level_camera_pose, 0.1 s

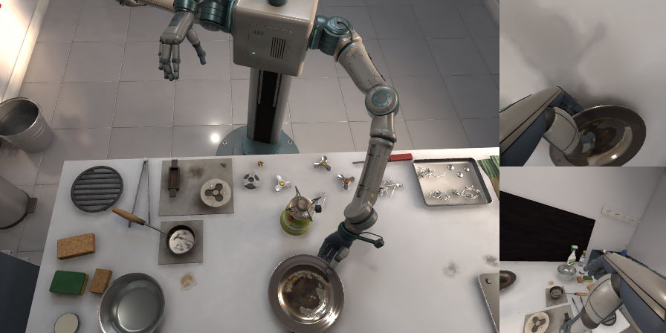R -137 669 644, 21 87 -45, -57 -27 -78, 93, tips 15 -9 122, 21 103 119, 4 105 123, -13 105 120, -28 101 99. L 291 1076 196, -52 33 -79, -18 -94 -28, 31, tips 15 -25 122, 21 -70 123, 4 -71 123, -12 -71 119, -27 -72 108. Camera 1879, 3 89 46, 100 -4 0
R466667411521587455443473422093t500500500i500500500m500500500r500500500l500500500 L573769299448533421482406472031t500500500i500500500m500500500r500500500l500500500

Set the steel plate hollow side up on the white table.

R465669409523586454444472422076t500512500i500489503m500487500r500488500l500492504 L573769299449535422482406470030t501500500i500501500m500501501r500501500
